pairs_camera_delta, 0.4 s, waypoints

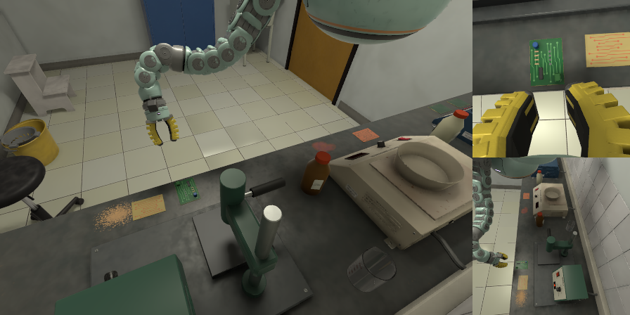R -221 -57 707, 25 94 23, -88 32 -35, 27. Camera 640, 3 -70 -71

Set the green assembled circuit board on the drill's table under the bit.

position x=-1 y=+28 z=+27 rotation rx=+0.0 ry=+0.0 rz=+0.1 grip=-2
